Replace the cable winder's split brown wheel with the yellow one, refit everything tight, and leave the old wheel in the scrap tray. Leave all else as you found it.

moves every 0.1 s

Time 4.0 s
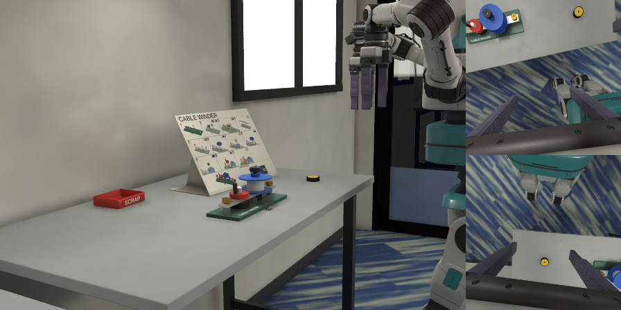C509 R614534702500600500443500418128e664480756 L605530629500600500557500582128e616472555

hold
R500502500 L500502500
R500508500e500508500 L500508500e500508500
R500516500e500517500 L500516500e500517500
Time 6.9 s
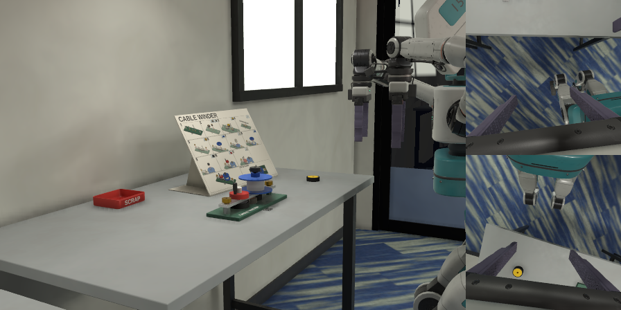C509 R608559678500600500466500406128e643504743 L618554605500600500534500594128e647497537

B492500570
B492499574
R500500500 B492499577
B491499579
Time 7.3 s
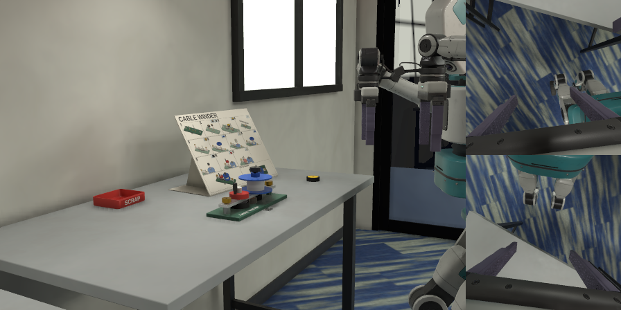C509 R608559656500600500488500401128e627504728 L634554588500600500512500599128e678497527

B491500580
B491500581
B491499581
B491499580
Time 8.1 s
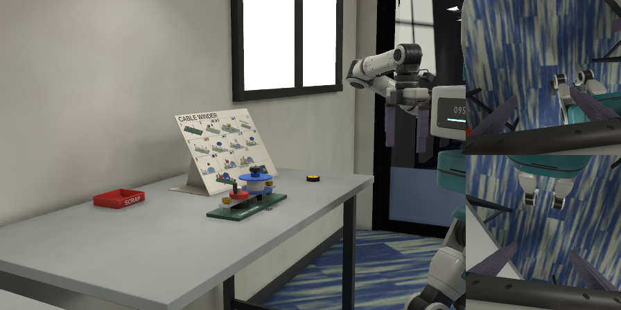C509 R625559613500600500536500407128e609504685 L680554564500600500464500593128e747497532

B493499562
B494500557
B494500551
B495500545
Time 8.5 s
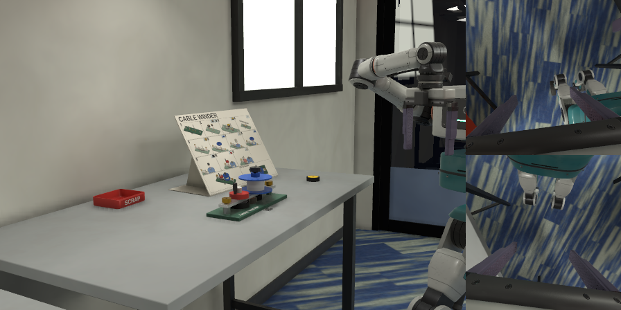C509 R636559600500600500552500414128e607504668 L699554562500600500448500586128e771497542

R500500501 B496500538
B497500530
B497500522
L499500500 B498500514
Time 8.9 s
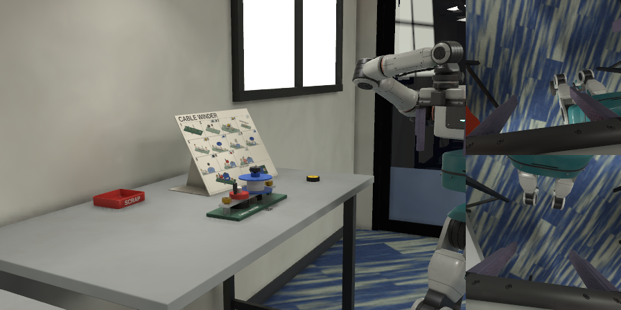C509 R643559594500600500560500420128e608504659 L709554562500600500440500580128e783497549

R499500501 B500500506
B503500501
B509500500
B517500501
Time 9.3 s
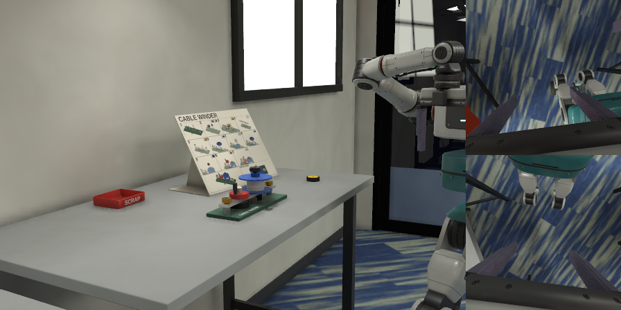C509 R643559592500600500561500421128e606504657 L709554561500600500439500580128e782497549

B524500501
B531500502
B538500502
B545500502
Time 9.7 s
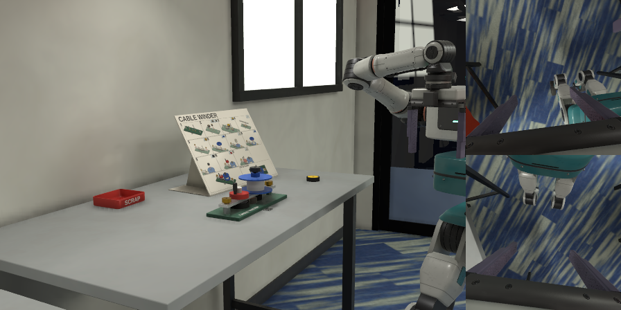C509 R634559585500600500561500421128e596504648 L701554555500600500439500579128e772497541

B550500502
B555500503
B559500503
B563500503
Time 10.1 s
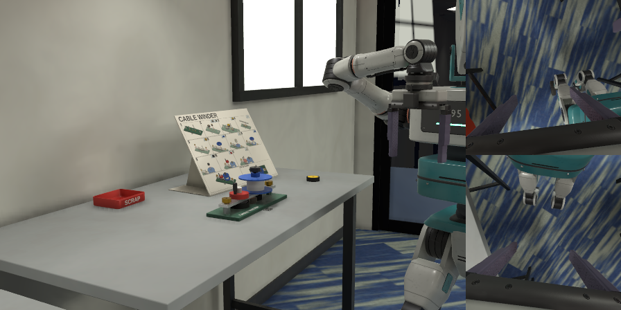C509 R617559571500600500562500421128e576504633 L683554540500600500438500579128e754497527

B566500503
B568500503
B569501503
B570501504
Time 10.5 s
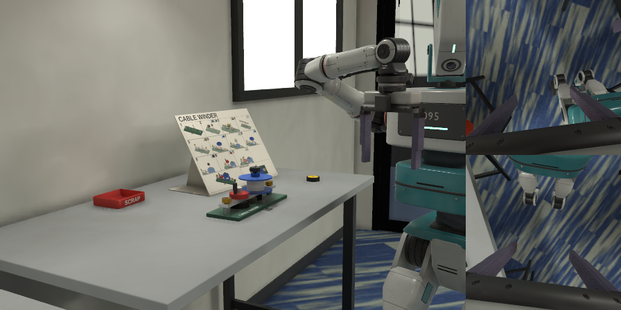C509 R591559549500600500562500422128e553504613 L658554520500600500438500578128e731497509

B570500504
B569500503
B567500503
B564500503
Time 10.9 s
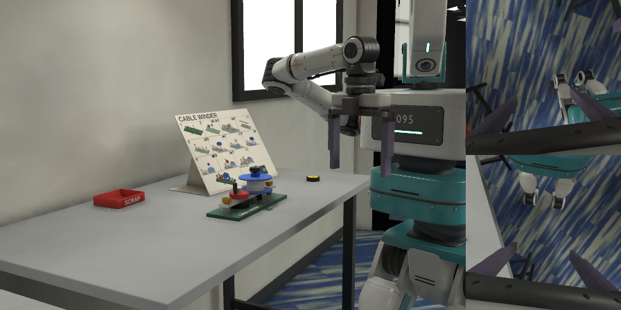C509 R567559529500600500563500423128e529505592 L635554500500600500437500577128e709497490

B561500503
L500500501 B557500503
B552500502
B546500502
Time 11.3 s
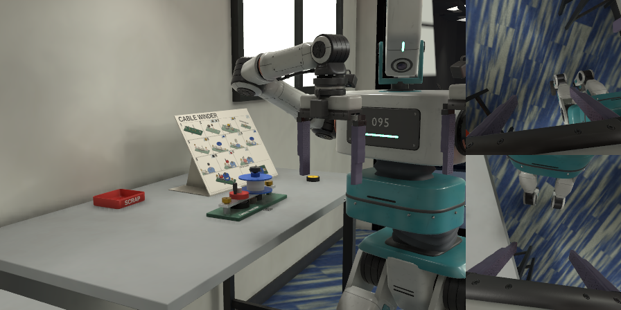C509 R548559512500600500564500423128e509505575 L616555484500600500436500577128e690497475

B540500502
B534500502
B527500501
B520500501
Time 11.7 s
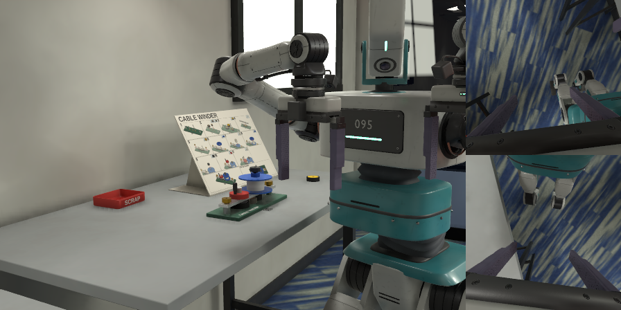C509 R537559503500600500564500423128e497505565 L605555475500600500436500577128e678497465

B513500501
hold
B500500496
B499500490
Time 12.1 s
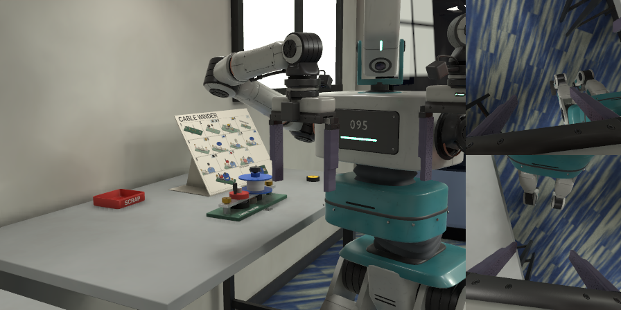C509 R534559500500600500564500423128e495505563 L602555472500600500436500577128e675497463

B500500482
B500500474
B500500467
B500500460
